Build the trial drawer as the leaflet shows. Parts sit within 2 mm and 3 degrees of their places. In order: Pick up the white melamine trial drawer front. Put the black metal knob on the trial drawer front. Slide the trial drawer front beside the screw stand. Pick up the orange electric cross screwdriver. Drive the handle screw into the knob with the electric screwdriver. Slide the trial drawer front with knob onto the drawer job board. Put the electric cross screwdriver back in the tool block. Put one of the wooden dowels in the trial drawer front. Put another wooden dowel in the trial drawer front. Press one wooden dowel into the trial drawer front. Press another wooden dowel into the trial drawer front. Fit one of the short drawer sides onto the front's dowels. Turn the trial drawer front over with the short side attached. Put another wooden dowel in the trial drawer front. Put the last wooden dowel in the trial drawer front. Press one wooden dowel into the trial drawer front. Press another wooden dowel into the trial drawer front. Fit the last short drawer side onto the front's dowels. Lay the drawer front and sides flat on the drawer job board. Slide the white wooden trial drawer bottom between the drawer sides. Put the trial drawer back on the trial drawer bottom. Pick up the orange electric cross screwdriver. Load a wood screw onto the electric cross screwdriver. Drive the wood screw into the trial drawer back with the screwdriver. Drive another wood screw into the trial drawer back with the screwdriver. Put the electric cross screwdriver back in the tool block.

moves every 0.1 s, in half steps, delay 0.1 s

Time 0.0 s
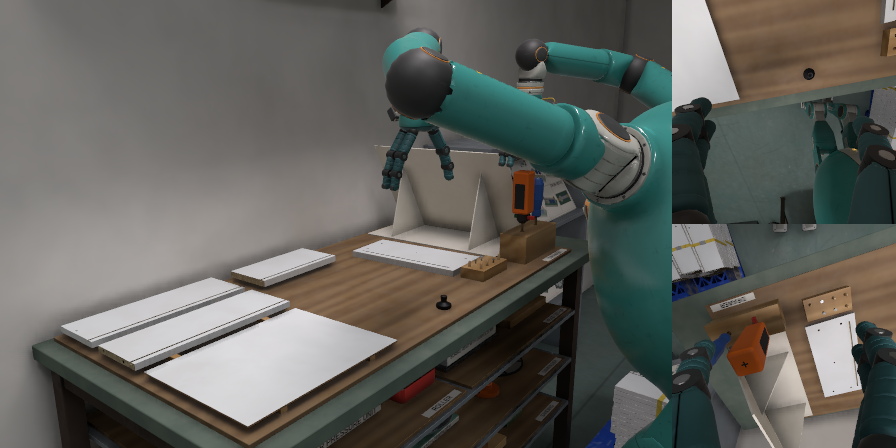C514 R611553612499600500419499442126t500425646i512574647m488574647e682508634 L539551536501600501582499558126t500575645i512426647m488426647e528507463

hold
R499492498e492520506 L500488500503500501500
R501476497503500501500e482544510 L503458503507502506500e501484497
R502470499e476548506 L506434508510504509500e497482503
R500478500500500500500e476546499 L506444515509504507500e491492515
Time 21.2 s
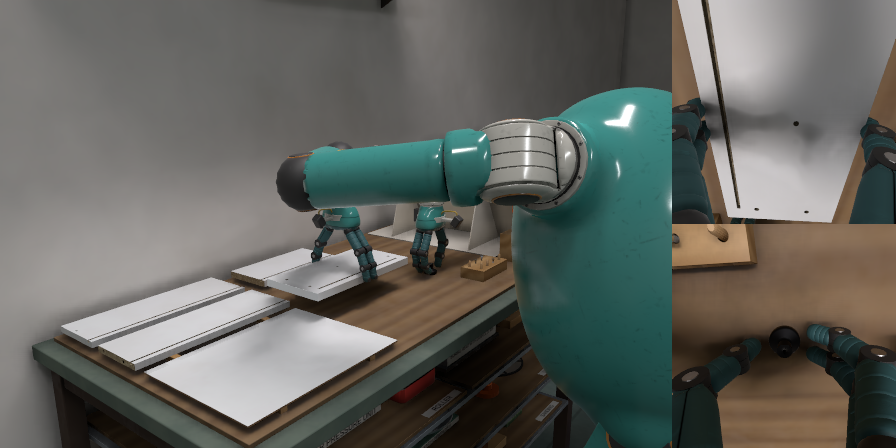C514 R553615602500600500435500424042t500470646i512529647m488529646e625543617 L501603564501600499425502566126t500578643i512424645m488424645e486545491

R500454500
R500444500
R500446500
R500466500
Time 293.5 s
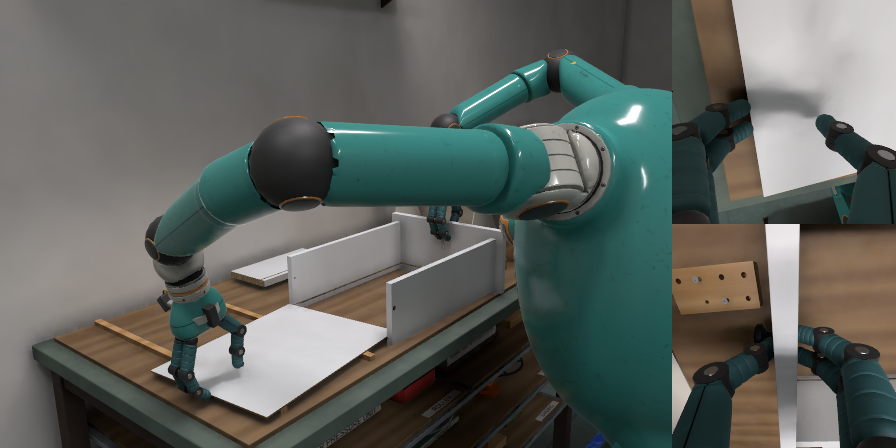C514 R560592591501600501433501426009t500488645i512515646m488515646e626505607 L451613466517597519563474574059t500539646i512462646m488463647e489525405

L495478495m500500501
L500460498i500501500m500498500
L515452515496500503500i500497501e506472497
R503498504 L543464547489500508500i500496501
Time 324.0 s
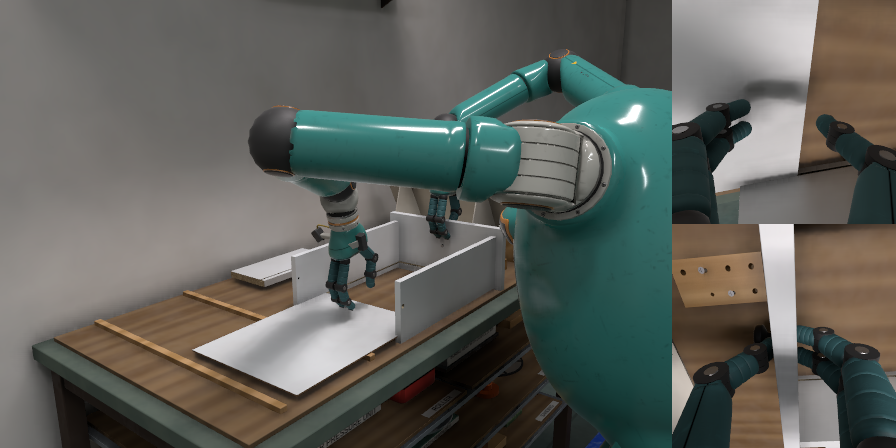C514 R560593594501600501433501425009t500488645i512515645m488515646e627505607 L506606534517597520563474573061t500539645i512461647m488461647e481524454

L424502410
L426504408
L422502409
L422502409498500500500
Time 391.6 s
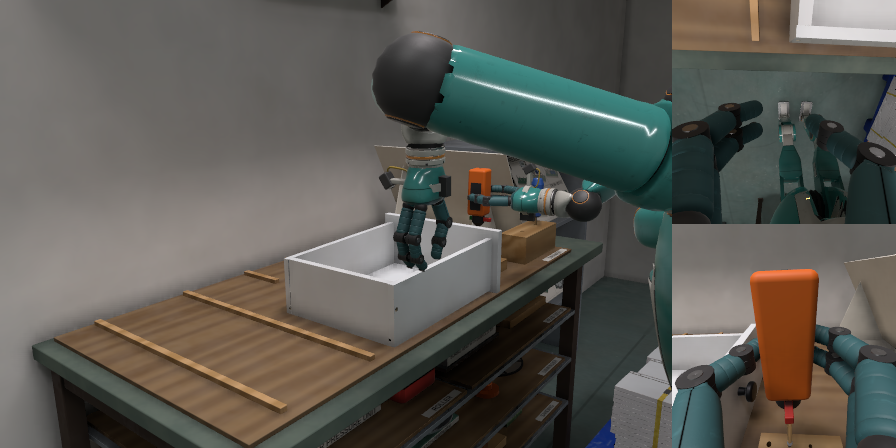C514 R580573601419500559559501581035t500476645i512528646m488528646e682522574 L534574486503600504566495575040t500529645i512473646m488472646e520506410

hold
R500506500
R498506500
R498502500
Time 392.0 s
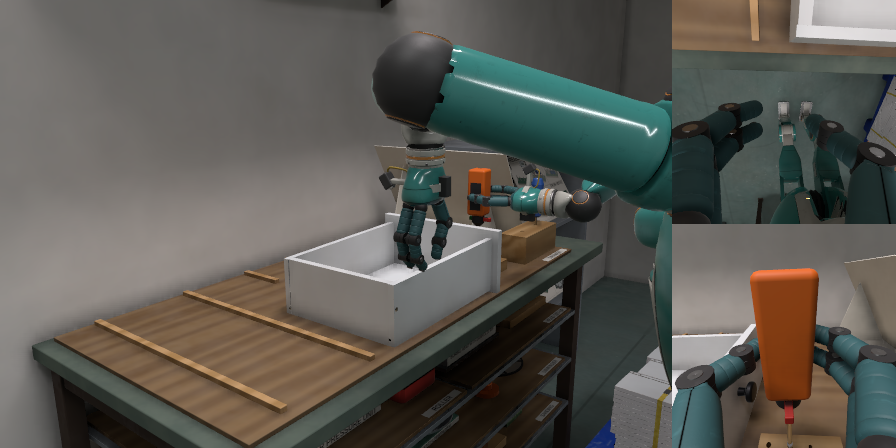C514 R580573601419500559559501581035t500476645i512528646m488528646e681522574 L534574486503600504566495575040t500529645i512473646m488472646e520506410

R500494500
R500486500e505486497
R498476500e503482497
R498468500
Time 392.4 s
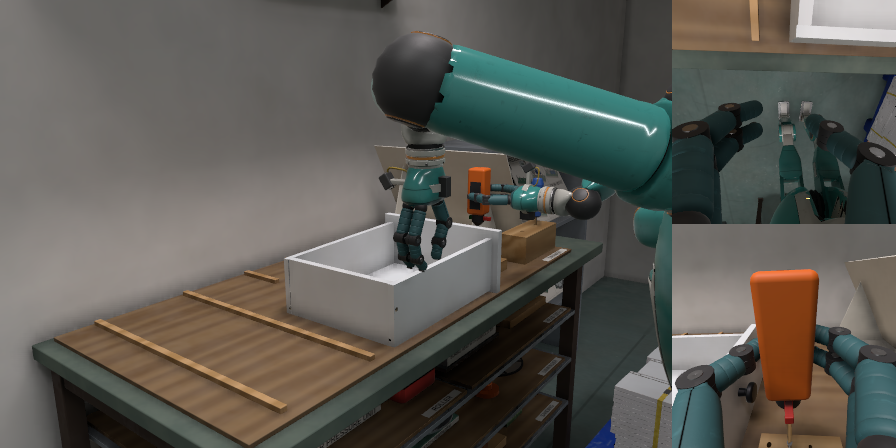C514 R580571601419501559559501581035t500476645i512528646m488528646e682521574 L534573486503600504566495575040t500529645i512473646m488472646e520506410

R500472500
R500456500
R500452500
R500466498
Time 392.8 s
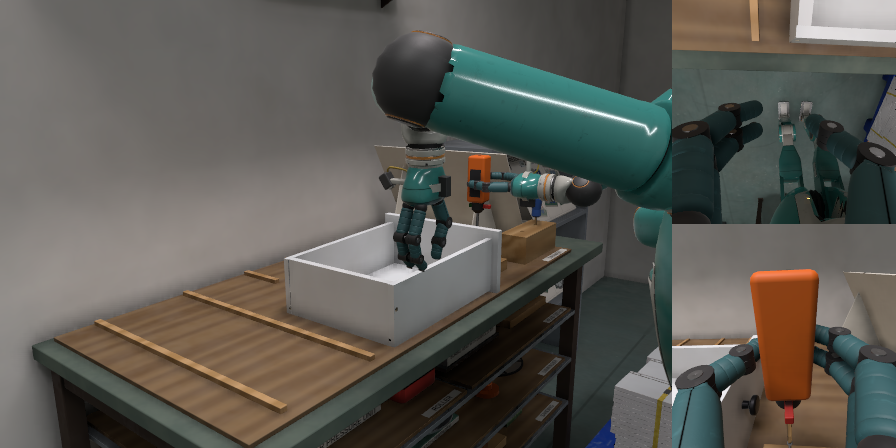C514 R580564601419501559559501581035t500476645i512528646m488528646e685517573 L534574486503600504566495575040t500529645i512473646m488472646e520505410

hold
hold
hold
R500462500
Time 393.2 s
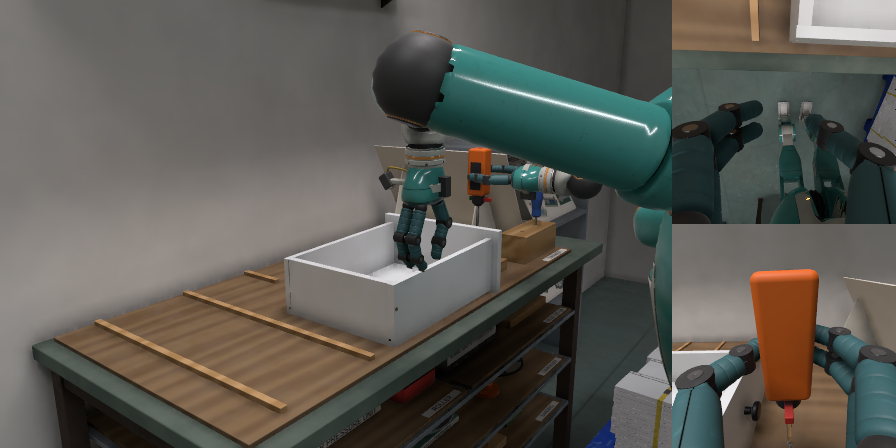C514 R580561601419501559559501581035t500476645i512528646m488528646e687516572 L534574486503600504566495575040t500529645i512473646m488472646e520505410

R502428500498498501500
R518424502484492506500
R534444502469484511500
R546454505459480515500
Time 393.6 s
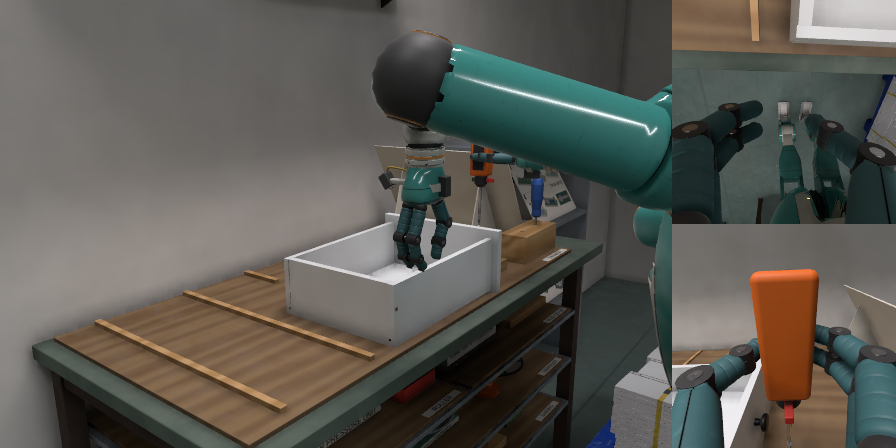C514 R582548601417503556556509583035t500476645i512528646m488528646e694512569 L534574486503600504566495575040t500529645i512473646m488472646e520505410

R552462506454480514500
R556466505451480509500
R554468505452482505500
R544480504461488499500
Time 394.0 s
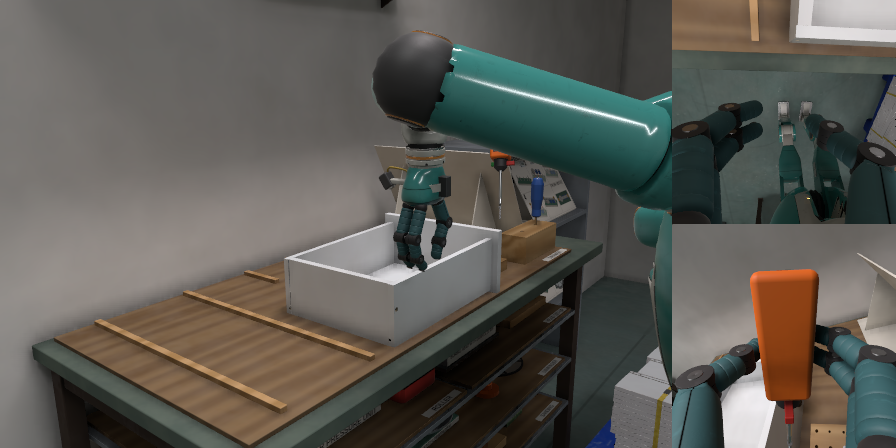C514 R594541602409513539541543581035t500476645i512528646m488528646e714510560 L534574486503600504566495575040t500529645i512473646m488472646e520505410

R532492504470492495500
R524496504475494494500
R522496501477496494500
R526506502472496489500e505482487
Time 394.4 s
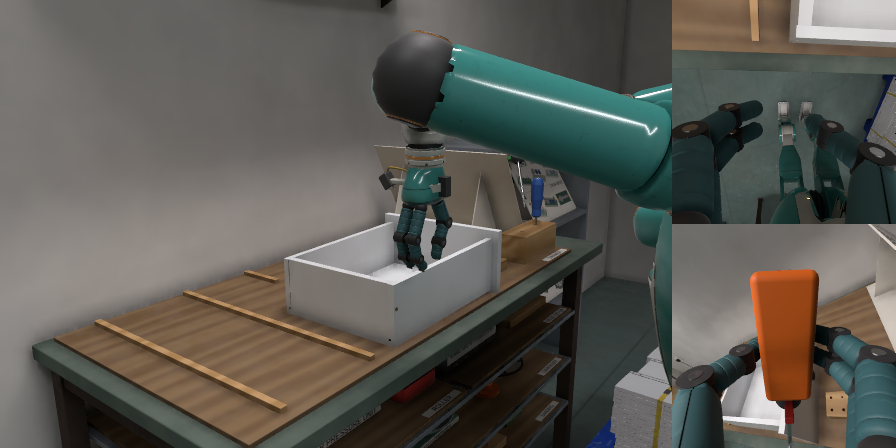C514 R601539602407524529538559571035t500476645i512528646m488528646e721510555 L534574486503600504566495575040t500529645i512473646m488472646e520505410

R528522503463496481500e500480492
R531530501457496473500
R530528503458500469500i500472491m500471489
R528532503458504467500
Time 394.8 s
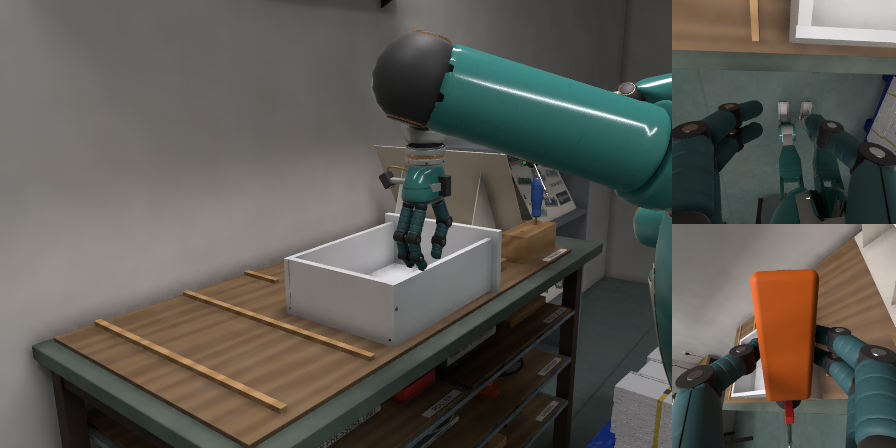C514 R607545603412544518546570554035t500476645i512528646m488528646e722507553 L534573486503600504566495575040t500529645i512473646m488472646e520505410

R528532505461508464500
R526530504466510461500
R526528504469514460500
R524526502471520458500
